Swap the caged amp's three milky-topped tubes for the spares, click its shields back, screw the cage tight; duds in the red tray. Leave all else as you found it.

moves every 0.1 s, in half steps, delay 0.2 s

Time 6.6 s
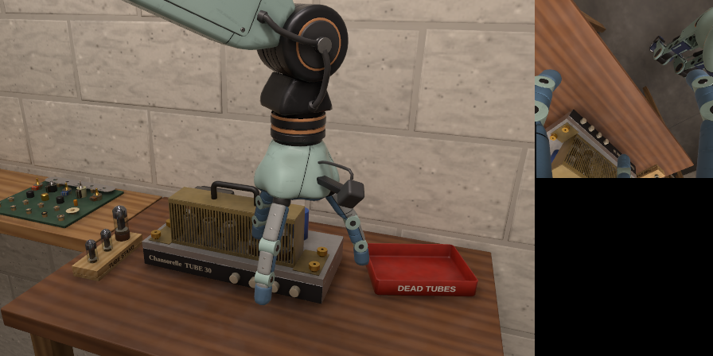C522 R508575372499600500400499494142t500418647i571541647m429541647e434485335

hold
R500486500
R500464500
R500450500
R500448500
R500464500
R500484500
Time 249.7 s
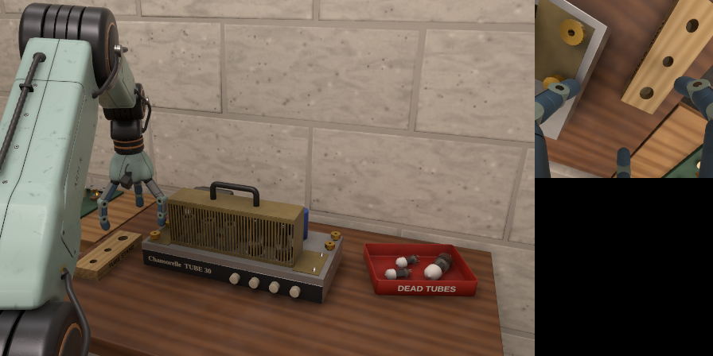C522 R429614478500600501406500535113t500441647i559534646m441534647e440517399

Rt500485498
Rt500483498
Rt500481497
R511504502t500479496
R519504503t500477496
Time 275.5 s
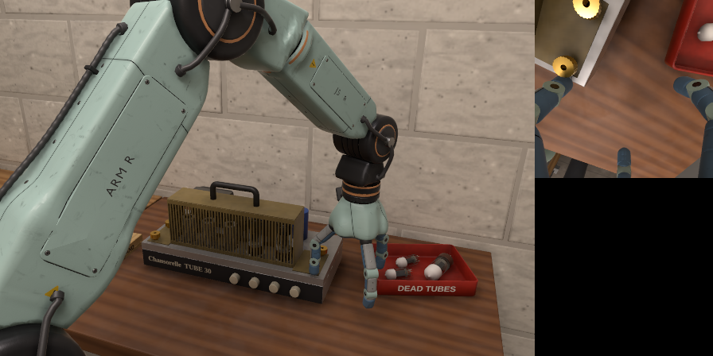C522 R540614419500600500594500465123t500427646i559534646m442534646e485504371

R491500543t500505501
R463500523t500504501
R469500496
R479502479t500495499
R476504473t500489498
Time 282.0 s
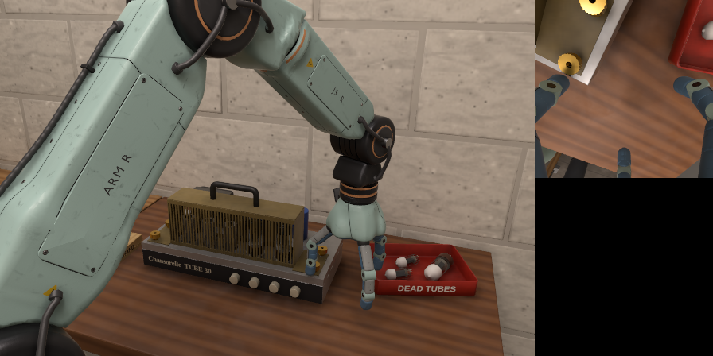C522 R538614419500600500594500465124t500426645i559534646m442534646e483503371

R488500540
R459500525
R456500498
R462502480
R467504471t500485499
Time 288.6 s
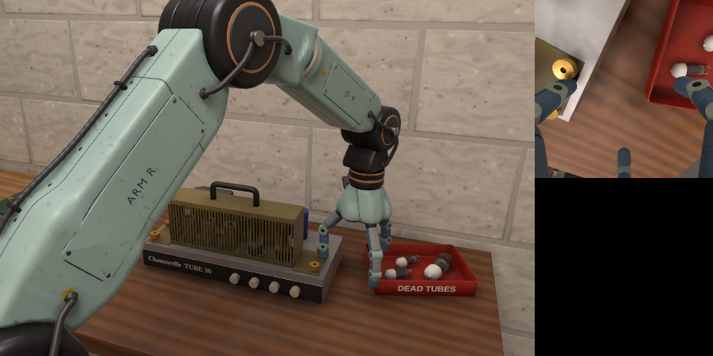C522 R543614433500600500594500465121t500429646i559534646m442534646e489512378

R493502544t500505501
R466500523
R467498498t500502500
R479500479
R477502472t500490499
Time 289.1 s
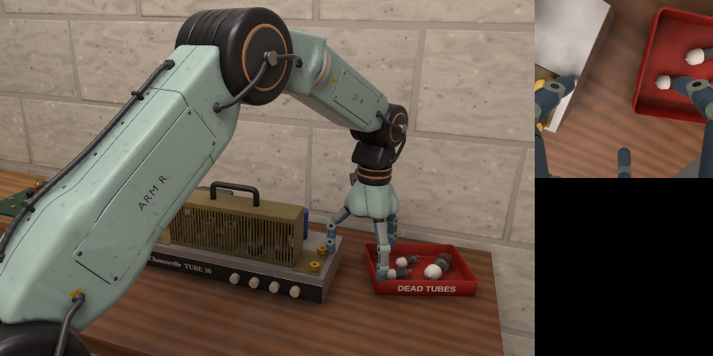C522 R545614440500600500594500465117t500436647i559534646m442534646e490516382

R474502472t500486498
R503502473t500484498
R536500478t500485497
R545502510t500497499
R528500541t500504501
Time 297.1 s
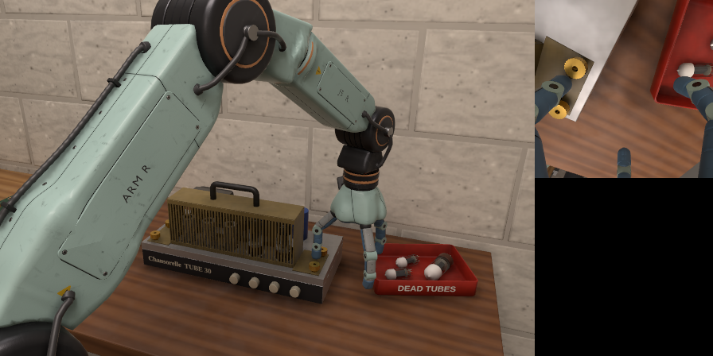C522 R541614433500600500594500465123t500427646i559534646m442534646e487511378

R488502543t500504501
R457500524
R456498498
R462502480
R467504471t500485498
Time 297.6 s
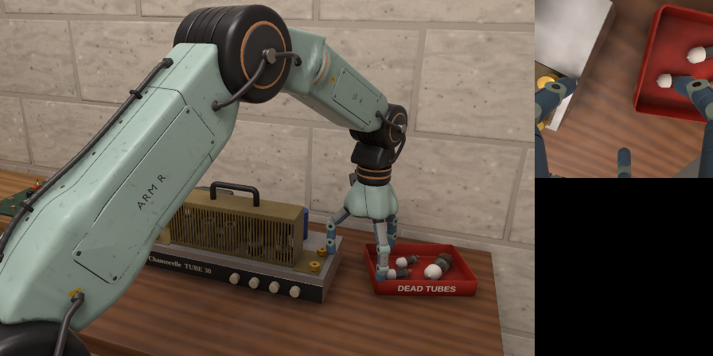C522 R544614439500600500594500465113t500442648i559534646m442534646e489514381

R478504470t500479498
R517500478t500480497
R554500484t500496499
R553502512t500504500
R529502539t500506501
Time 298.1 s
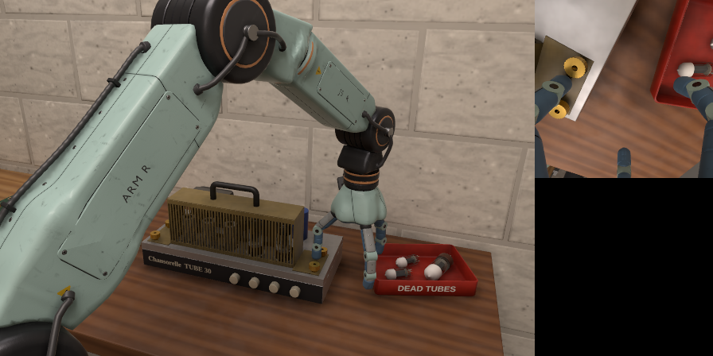C522 R543614433500600500594500465124t500426646i559534646m442534646e489512378

R488500540
R459500522
R456498498
R463502481t500492499
R469504472t500485499
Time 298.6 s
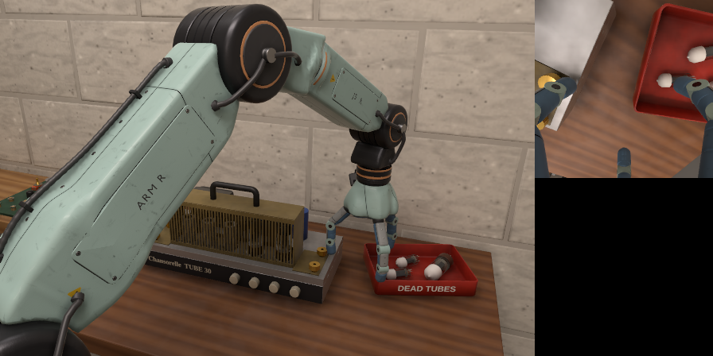C522 R544614439500600500594500465113t500442647i559534646m442534646e489514381

R477504472t500480498
R516502476t500480497
R554500484t500495499
R553500512t500503501
R529500539t500506501
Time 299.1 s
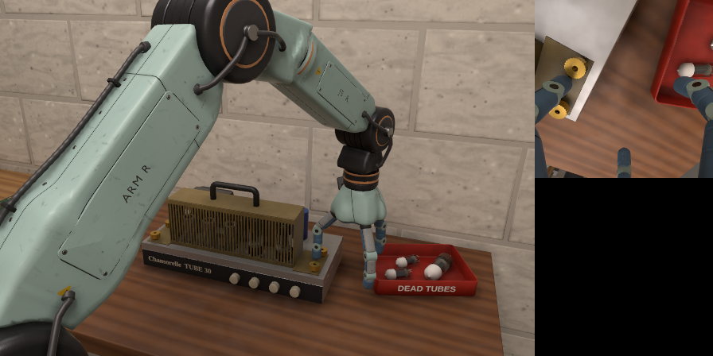C522 R541614433500600500594500465122t500428646i559534646m442534646e487511378

R488500540t500504501
R460500524
R456500498
R461502481t500493499
R469504472t500485498
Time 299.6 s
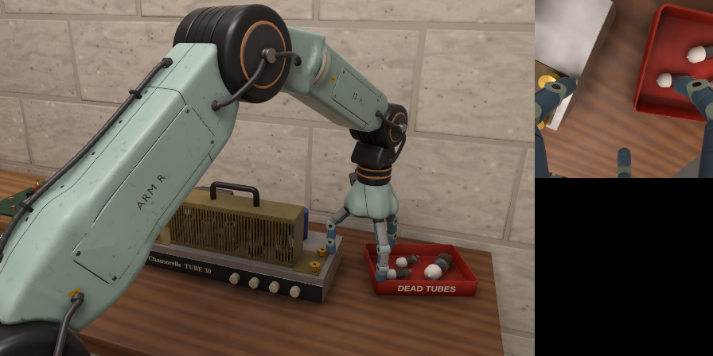C522 R544614439500600500594500465113t500442648i559534646m442534646e489514381

R478504470t500480498
R514502475t500478497
R553500483t500494499
R556500512t500503500
R531500541t500506501
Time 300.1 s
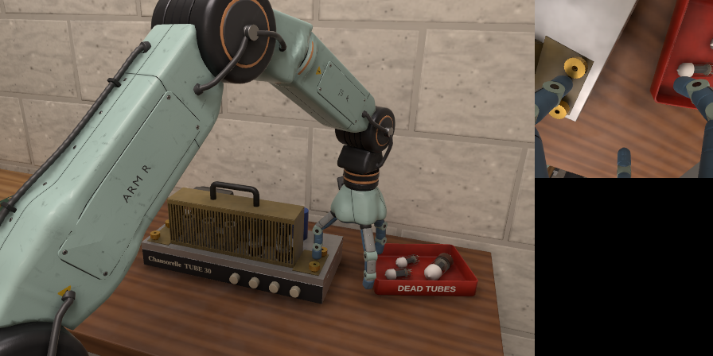C522 R542614433500600500594500465123t500426645i559534646m442534646e489512378

R487500542
R457500524
R456500498
R465504479t500492499
R468504469t500484499
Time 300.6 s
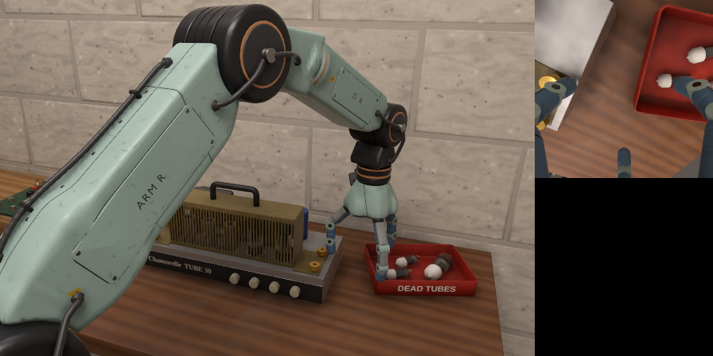C522 R545614439500600500594500465115t500439647i559534646m442534646e490515381

R477504466t500479498
R513500474t500477498
R553500483t500493499
R553502512t500503500
R529502539t500506501
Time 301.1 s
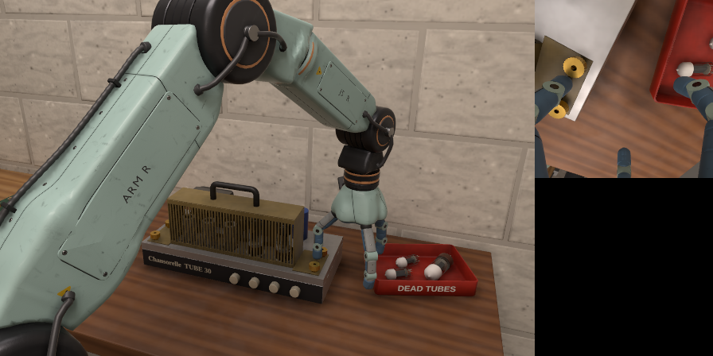C522 R541614433500600500594500465123t500428646i559534646m442534646e487511378

R488500540
R460500524
R466498499t500501500
R478502486
Rt500488499
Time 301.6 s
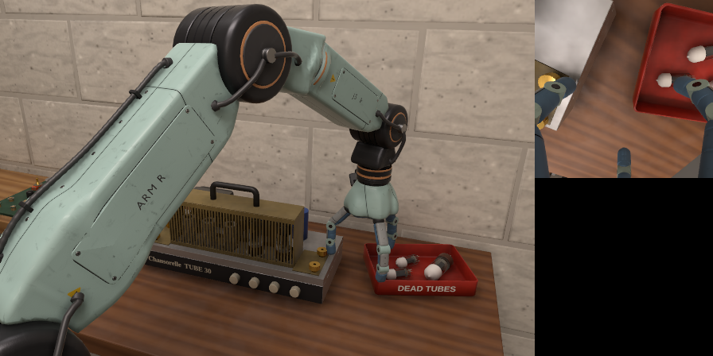C522 R545614439500600500594500465116t500438647i559534646m442534646e490516381

Rt500485498
Rt500483498
Rt500481497
R490502496t500479496
R481502497t500477496
R473502494t500476495
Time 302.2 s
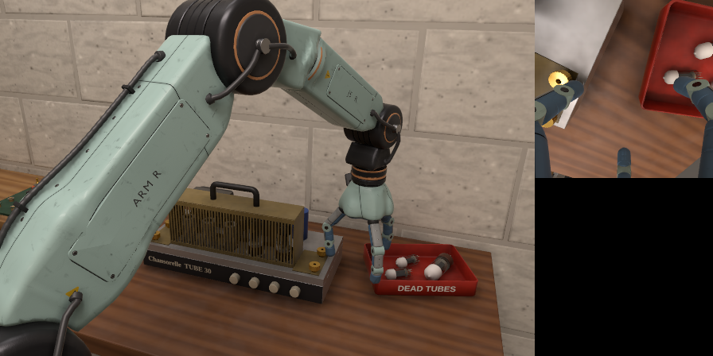C522 R543614437500600500593500464113t500442648i559534646m442534646e488514380

R468502482t500473494
R474504472t500470493
R518502468t500467493
R568500475t500493498
R568502507t500513504
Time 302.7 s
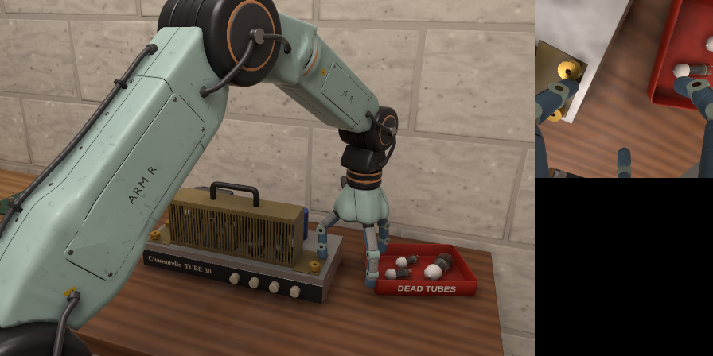C522 R540614433500600500594500465128t500419643i559534646m442534646e487511378

R532502542t500517505
R477500547t500513503
R441500530
R444498503
R459502483
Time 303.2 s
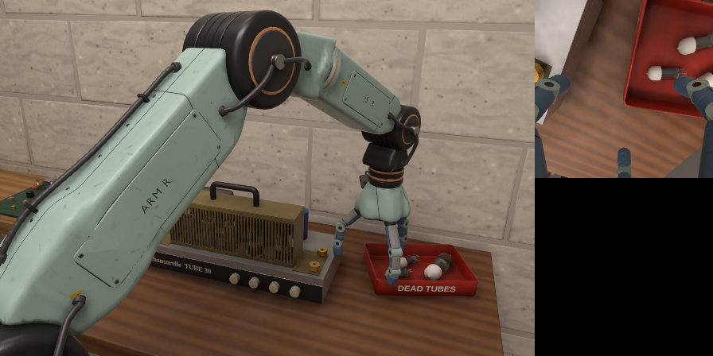C522 R547615439500600500594500465120t500431646i559534646m442534646e490516381

R473504476t500486499
R486504482t500480498
R508504488t500477498
R526502489t500477496
R529500488t500480496
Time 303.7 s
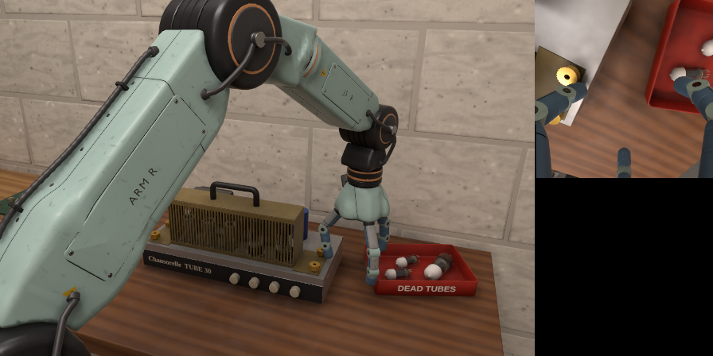C522 R542614435500600500594500465112t500443648i559534646m442534646e488512379

R525498490t500486496
R515498492t500493498
Rt500505501
Rt500511503
Rt500511503
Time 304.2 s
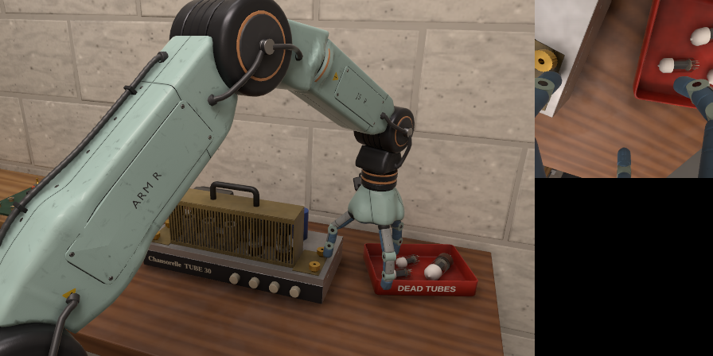C522 R547614433500600500594500465128t500420643i559534646m442534646e490514378

R500494500
R500466500
R499432499
R489408488
R477402474
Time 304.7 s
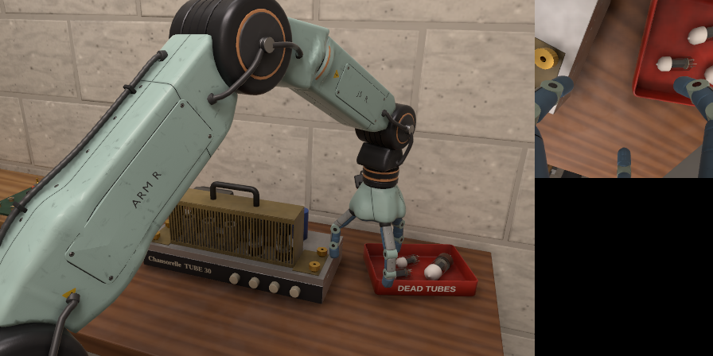C522 R547609433500600500594500465120t500432647i559534646m442534646e489511377

R459410453
R444426434
R437436423
R433442419
R432446420
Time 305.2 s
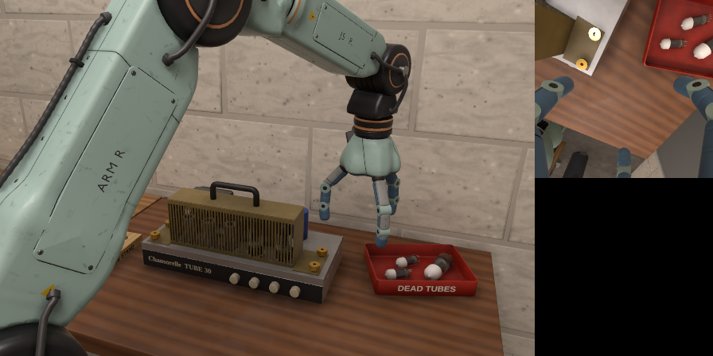C522 R539588424500600500594500465120t500432647i559534646m442534646e478498366

R432446420
R438450426
R445458435
R469476462
R489494488
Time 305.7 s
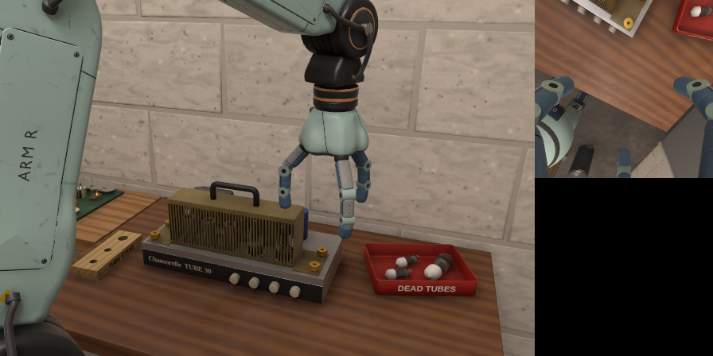C522 R520571401501600501594500465120t500432647i559534646m442534646e454484344

hold
hold
hold
hold
hold
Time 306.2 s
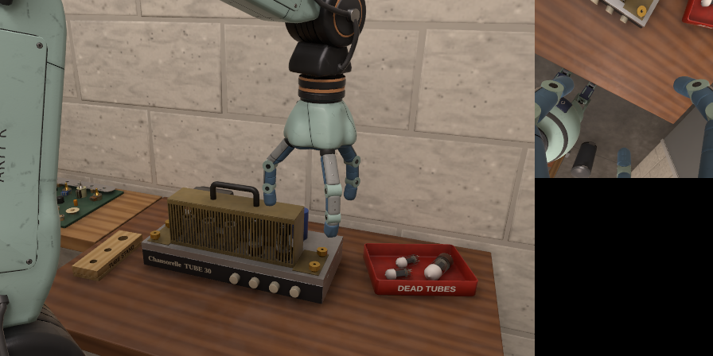C522 R517570398500600500594500465120t500432647i559534646m442534646e453484343

hold
hold
hold
hold
hold
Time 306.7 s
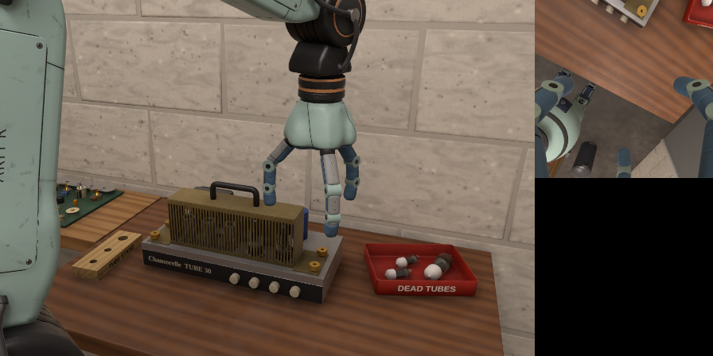C522 R517570398500600500594500465120t500432647i559534646m442534646e453484343

hold
hold
hold
hold
hold
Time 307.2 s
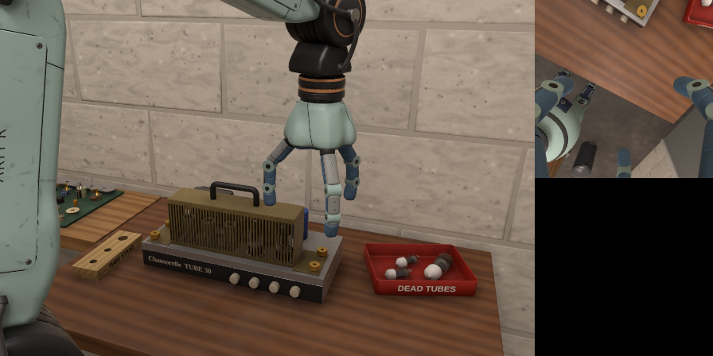C522 R517570398500600500594500465120t500432647i559534646m442534646e453484343

done
